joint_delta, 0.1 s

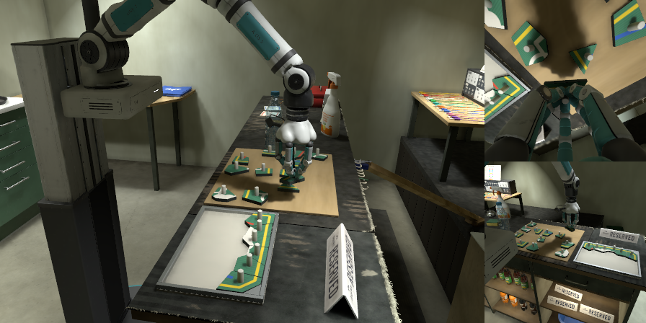R joints 15 48 86 0 46 -10, 649 -152 98, 0 0 -100, 100 -8 0, 7, tips 0 -11 147, 11 -3 147, 7 9 148, -7 10 147, -11 -4 147. Torso joints 911. Base. Camera 614 -1094 505, -11 92 -38, 99 12 0

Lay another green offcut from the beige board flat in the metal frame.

R543464568500468642493t500510495i487504492m490488492r509488492l512504492
